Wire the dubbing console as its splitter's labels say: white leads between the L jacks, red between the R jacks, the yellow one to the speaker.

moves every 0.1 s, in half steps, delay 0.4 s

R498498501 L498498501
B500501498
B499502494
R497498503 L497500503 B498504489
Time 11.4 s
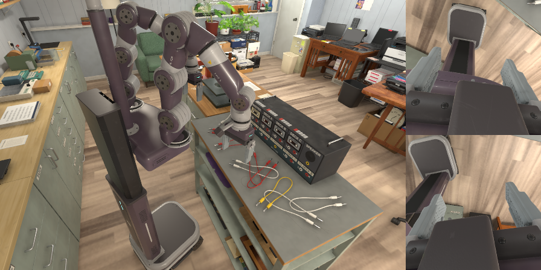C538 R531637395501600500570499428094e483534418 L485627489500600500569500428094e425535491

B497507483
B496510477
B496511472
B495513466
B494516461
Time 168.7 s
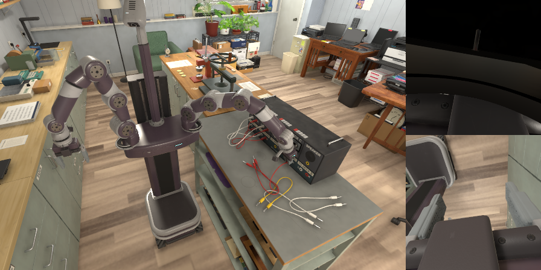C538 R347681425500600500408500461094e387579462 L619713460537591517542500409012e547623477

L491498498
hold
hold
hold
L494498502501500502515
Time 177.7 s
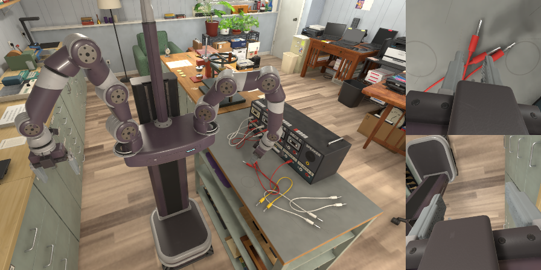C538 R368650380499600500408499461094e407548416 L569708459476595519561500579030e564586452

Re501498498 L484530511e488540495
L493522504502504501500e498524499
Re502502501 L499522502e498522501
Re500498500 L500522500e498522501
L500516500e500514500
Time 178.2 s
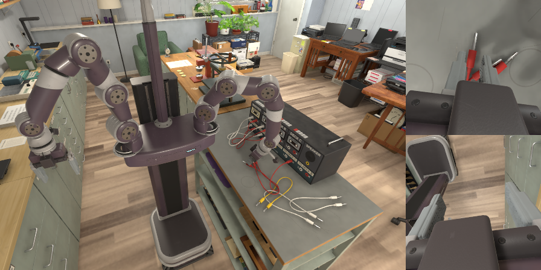C538 R368650380499600499408499461094e407548416 L564717463471591530572500569024e564598449

L500510500e502508499
L503508497e502506499
Re502500501 L505508495e499508498
hold
hold
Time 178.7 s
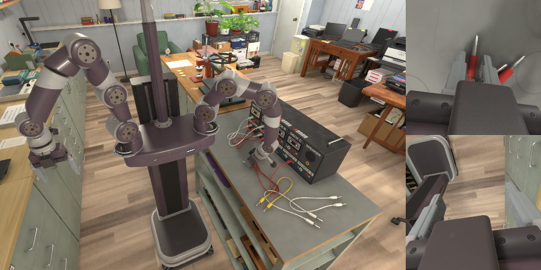C538 R368650380499600500408499461094e407548416 L563722463471590531573500568024e564602449

hold
L509502493499498498506
L510498491
L507500494498498499500
L503502497
L500502500
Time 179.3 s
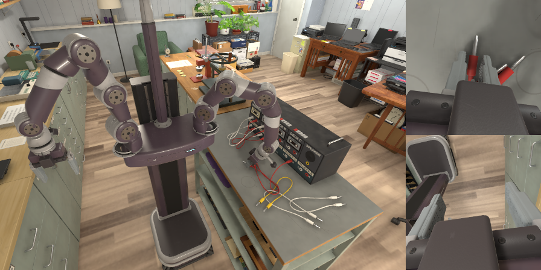C538 R367650380500600499408499460094e407548416 L564722463470590531573500569024e564603449

hold
hold
hold
L503502497
L505500496499500498470
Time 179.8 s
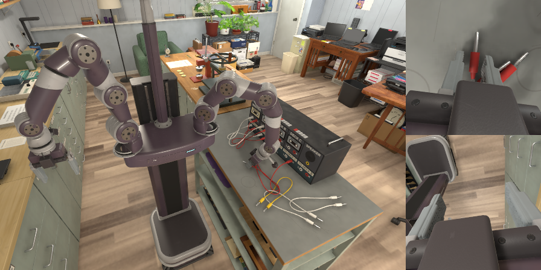C538 R368650380499600500408499461094e407548416 L565722462470591530572500569030e564603449

L505500496499500498500
hold
hold
L500496500
L500474500
L502446499499502498500
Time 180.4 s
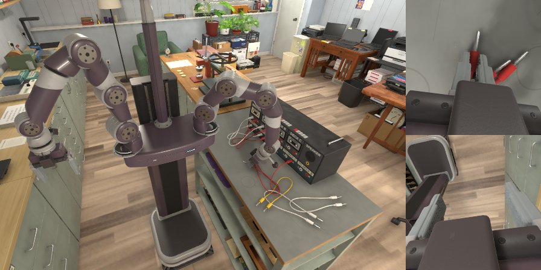C538 R368650380499600500408499461094e407548416 L565722462471591530572500569013e564603449

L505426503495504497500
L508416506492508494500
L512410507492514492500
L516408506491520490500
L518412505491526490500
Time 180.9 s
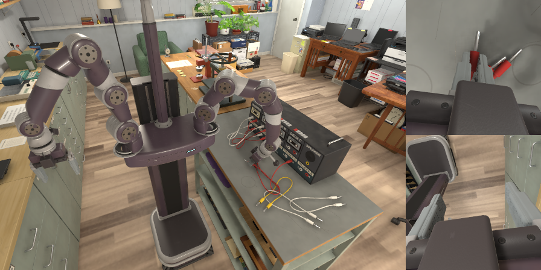C538 R368650380499600500408499461094e407548416 L566714462473591530573499568013e560593450

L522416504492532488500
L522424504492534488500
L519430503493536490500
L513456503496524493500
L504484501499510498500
